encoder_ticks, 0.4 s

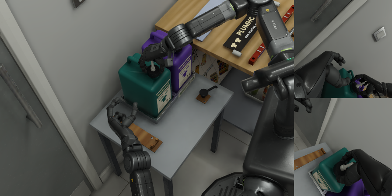R joints 118 55 -111 108 70 -54 52, 557 -229 269, 2 1 -100, 98 18 2, 43, tips 14 15 124, 24 73 126, 6 73 125, -10 43 56, -22 42 51. L joints 51 35 -52 108 24 -18 120, 562 -15 329, 13 -99 0, -99 -13 0, 50, tips 15 -14 124, 24 -79 126, 6 -80 126, -10 -40 66, -21 -39 60. Torso joints 191. Base. Camera 126 541 1397, 29 -47 -83, -91 -41 -8
3394,2677,780,3282,2844,1431,2634,43,14,15,124,24,73,126,6,73,125,-10,43,56,-22,42,51,2628,2445,1460,3277,2321,1841,3412,50,15,-14,124,24,-79,126,6,-80,126,-10,-40,66,-21,-39,60,191,0,0,2048

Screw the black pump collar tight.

3376,2518,790,3250,2776,1063,3261,28,16,31,122,23,66,124,6,65,123,-10,44,56,-22,42,51,2625,2444,1459,3272,2320,1846,3412,50,15,-14,124,24,-79,126,6,-79,125,-10,-40,66,-21,-39,60,193,0,0,2048
